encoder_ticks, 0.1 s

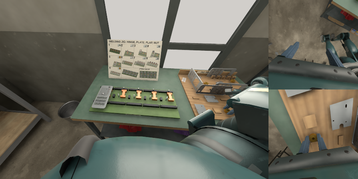R joints 99 128 -110 96 -98 78 -90, 120 -652 30, 0 -1 -100, 86 -51 1, 26. L joints 137 83 -121 131 -76 99 27, 309 331 210, 0 0 -100, -35 -94 0, 94. Torso joints 382. Base. Head -25 46. Camera 102 -34 491, 63 -30 -72, -43 -91 0
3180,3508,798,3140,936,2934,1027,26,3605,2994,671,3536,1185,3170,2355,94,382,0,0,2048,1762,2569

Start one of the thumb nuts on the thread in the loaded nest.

3155,3515,867,3180,952,2984,1029,13,3604,2994,670,3536,1184,3169,2355,94,382,0,0,2048,1762,2569
